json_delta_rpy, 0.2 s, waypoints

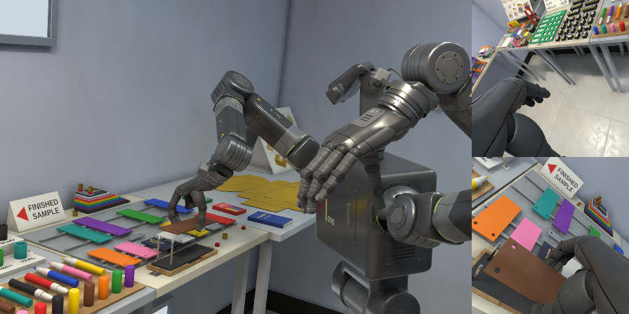R 423 -177 101, 0 0 -100, 67 -74 0, 53, tips 15 11 125, 24 80 125, 6 79 125, -10 43 56, -22 42 51. L 381 495 354, 0 0 -100, -100 0 0, 96, tips 15 12 123, 21 -106 124, 4 -106 125, -13 -107 122, -28 -104 102. Base. Camera 788 1195 556, -32 -93 -19, -95 31 10

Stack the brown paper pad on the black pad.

{"right": {"position": {"x": 6.9, "y": 6.3, "z": -2.6}, "rotation": {"roll": -1.1, "pitch": 1.1, "yaw": 0.0}, "grip": 0.40, "thumb": {"thumb_x": 1.0, "thumb_y": 13.3, "thumb_z": -1.1}, "index": {"index_x": -0.1, "index_y": -6.8, "index_z": -0.2}, "middle": {"middle_x": -0.3, "middle_y": -8.0, "middle_z": -1.4}, "ring": {"ring_x": -0.3, "ring_y": -0.5, "ring_z": 0.1}, "little": {"little_x": 0.5, "little_y": -0.4, "little_z": 0.4}}, "left": {"position": {"x": -0.2, "y": 0.0, "z": 0.1}, "rotation": {"roll": 0.0, "pitch": -0.1, "yaw": 0.0}}}
